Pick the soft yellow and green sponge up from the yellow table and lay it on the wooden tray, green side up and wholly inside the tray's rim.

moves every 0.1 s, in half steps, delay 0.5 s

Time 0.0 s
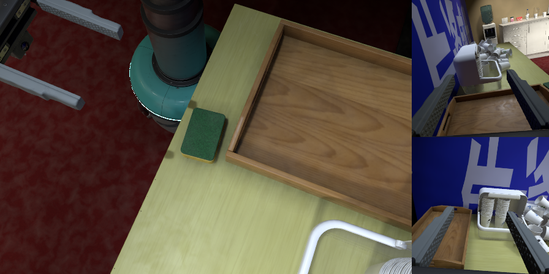C571 R467585298592507462462500407080e400636359 L590593346466508406407510535080e562615441

hold
R503506490504504501500
R509518476510512505500
R512528462517520507500
R515534457522526507500
R517542456522526509500
R520546459522526509500
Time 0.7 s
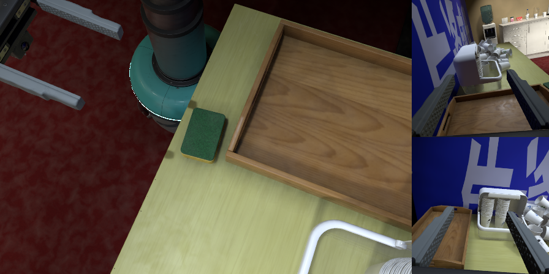C571 R467585298592507462462501408080e400636359 L590593346466508406407510535080e562615441

R522550465524528509500
R523552473525528511500
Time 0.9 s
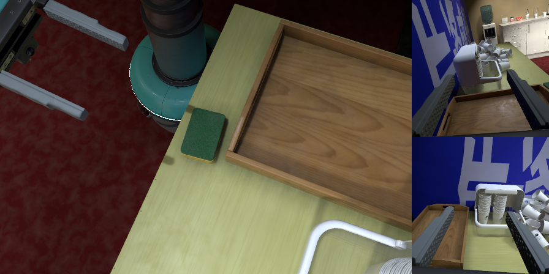C571 R469588293589513455454506411080e400635358 L590593346466508406407510535080e562615441

R521554482523526511500
R521556488522526509500
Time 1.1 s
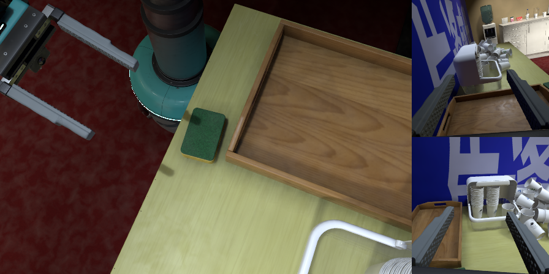C571 R471593289583520448446511417080e401635356 L590593346466508406407510535080e562615441

R523558499524528509500
R522556507524528509500
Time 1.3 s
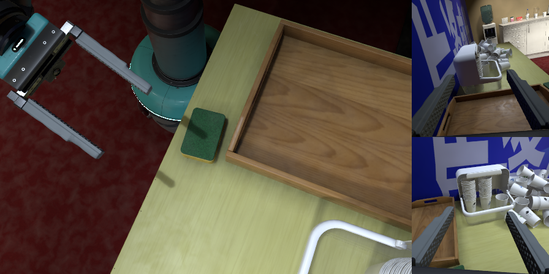C571 R473598284577528442437517424080e405636354 L590593346466508406407510535080e562615441

R517550511522524509500
R515542514518520509500e497490480
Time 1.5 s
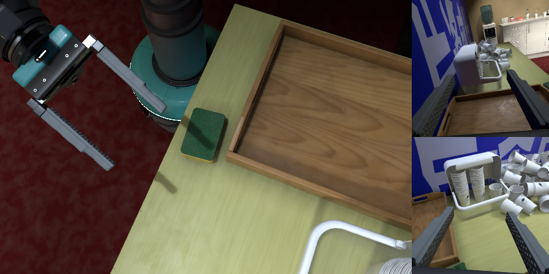C571 R476604282569536438429520433080e409637353 L590593346466508406407510535080e562615441

R518536517515518507500e424452433
R516540522517518507500e399414395
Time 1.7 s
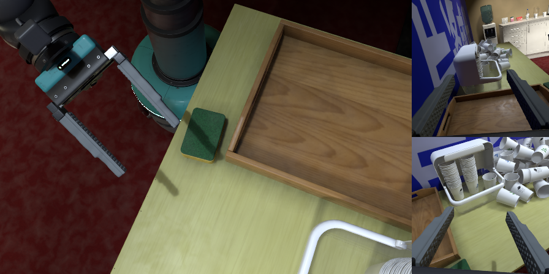C571 R478609282563542435423523440080e411637353 L590593346466508406407510535080e562615441

R511546526522520507500e433408398
R510550528524522509500e484430421
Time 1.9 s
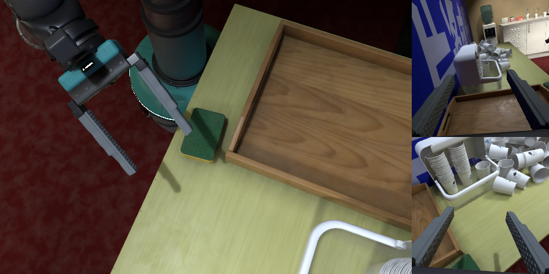C571 R480617283553551433416525452080e419639354 L590593346466508406407510535080e562615441

R511550532524524509500e524462445
R510550537524526509500e545486465
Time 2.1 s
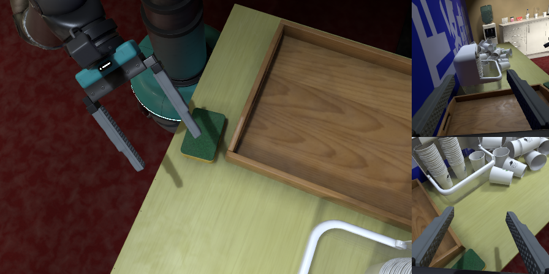C571 R483621285547557432412525460080e412635347 L590593346466508406407510535080e562615441

R512548542524526509500e555498477
R512548542525526511500e557498481
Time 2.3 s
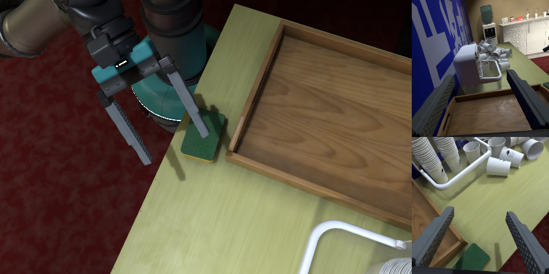C571 R484626288539563433408525469080e404625336 L590593346466508406407510535080e562616441

R510548543525526511500e554496484
R510546543524524509500e548494486
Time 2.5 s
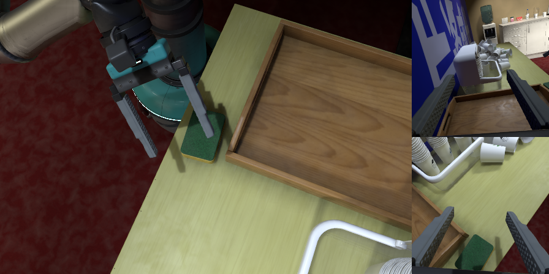C571 R484630290533568434406524477080e404622332 L590593346466508406407510535080e562615441

R510544541522524509500e543488483
R507540538520522508500e537476477
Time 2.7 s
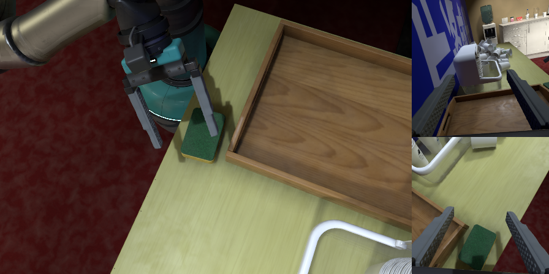C571 R486636295522576438403522492080e412620327 L590593346466508406407510535080e562616441

R505534532517518507500e526476478
R501524523515514506500e519486487
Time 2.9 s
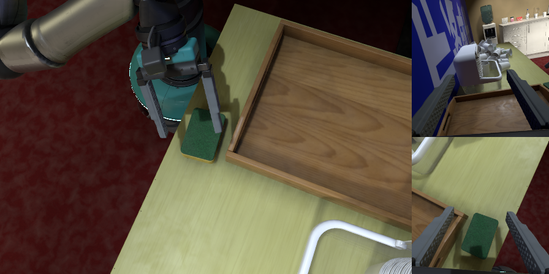C571 R487642300513582444402518504080e418619325 L590593346466508406407510535080e562615441

R500512513e511494496
R501502504
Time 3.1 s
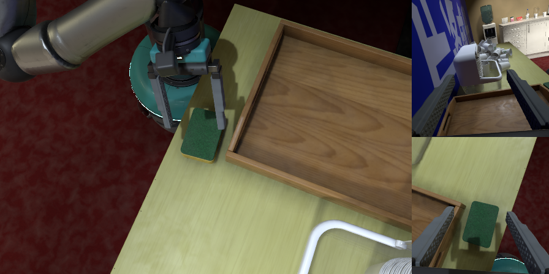C571 R488647304505586450402514515080e423618323 L590593346466508406407510535080e562615441

hold
R500500500500500500500
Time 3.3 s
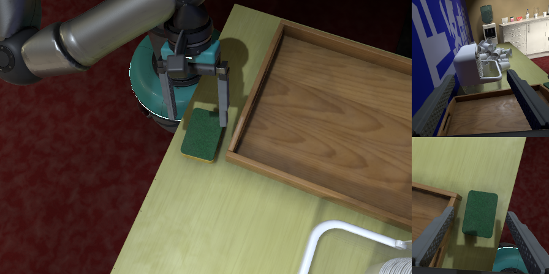C571 R488651308499589455403511523080e426616321 L590593346466508406407510535080e562616441

R501510497
R503534490e493488492
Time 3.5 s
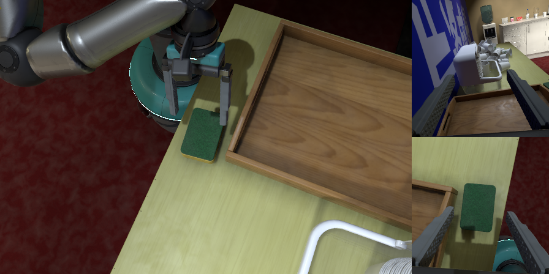C571 R488652309497591458404509527080e427615320 L590593346466508406407510535080e562616441

R503552484500502500500e489480487
R501556483e492482488
R500550487e493488492
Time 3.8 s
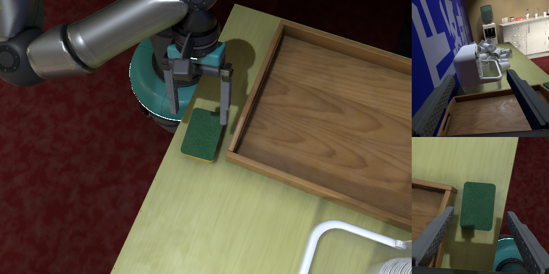C571 R488652309497591458404509526080e427615320 L590593346466508406407510535080e562616441

R501538489e496494495
R500526494e497496499
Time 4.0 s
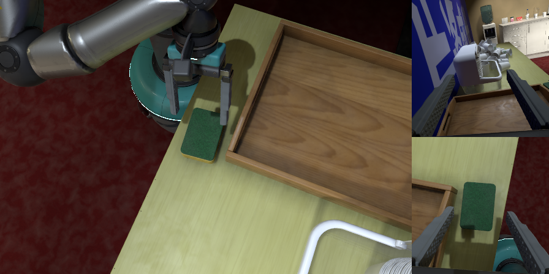C571 R489654309497591458404509526080e427614320 L590593346466508406407510535080e562616441

hold
R499502498
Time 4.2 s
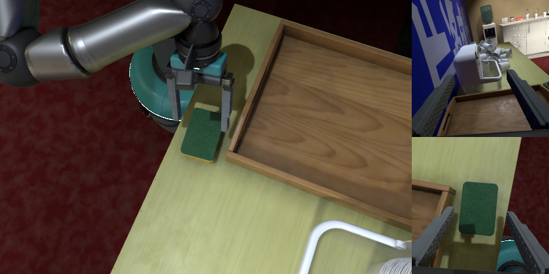C571 R489660307496591458404508527080e426612318 L590593346466508406407510535080e562615441

hold
hold
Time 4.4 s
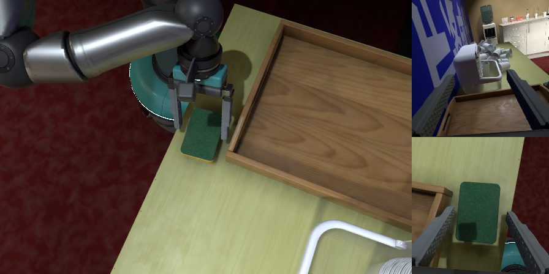C571 R489665306496591458404509528080e426611318 L590593346466508406407510535080e562616441

R500498500500500500471
hold
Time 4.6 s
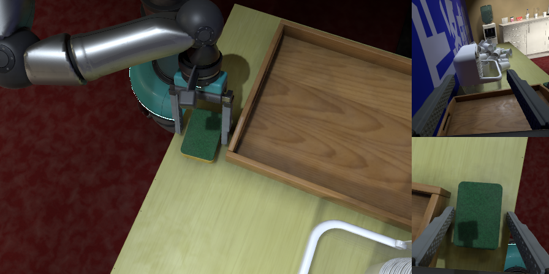C571 R489668305496591458404509528080e425611318 L590593346466508406407511535080e562615441

hold
hold
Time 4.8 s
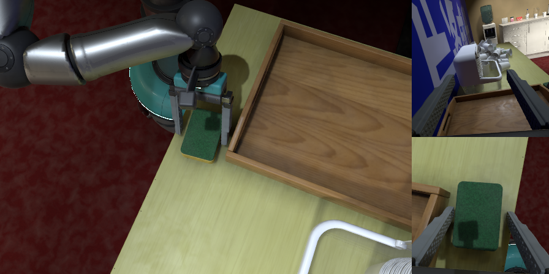C571 R489668305496591458404509527080e425611318 L590593346466508406407511535080e562615441

hold
hold
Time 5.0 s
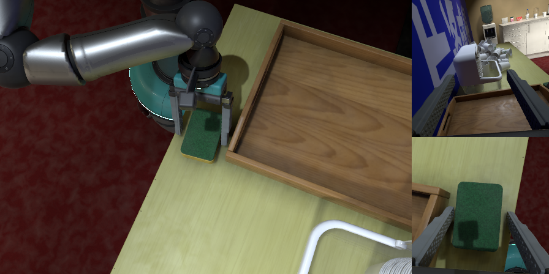C571 R489668305496591458404509527080e425611318 L590593346466508406407510535080e562615441

hold
hold
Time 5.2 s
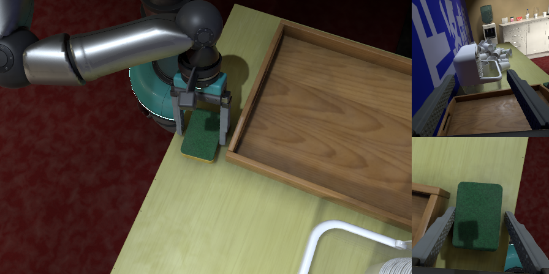C571 R489668305496591458404509527065e425611318 L590593346466508406407510535080e562615441

R500478500e504482488
R500452500e506460475
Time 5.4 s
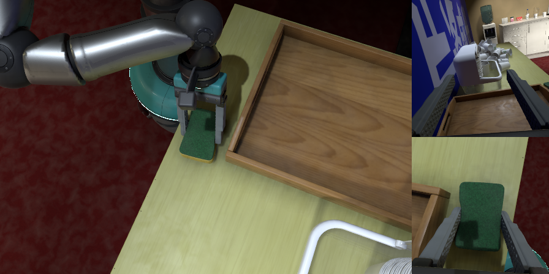C571 R489667305496591458404509527053e425611318 L590593346466508406407510535080e562615441

R502432499e512438466
R504422501501500502500e519420464
R513424502e527418468
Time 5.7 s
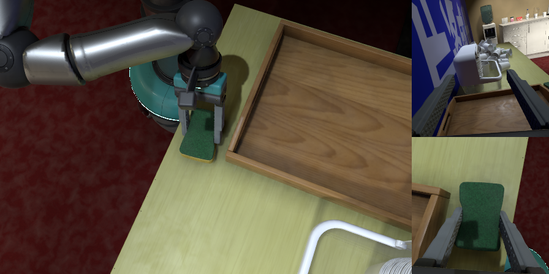C571 R489667305496591458404509527053e425611318 L590593346466508406407510535080e562615441

R520436502e530430477
R513462502e520458489
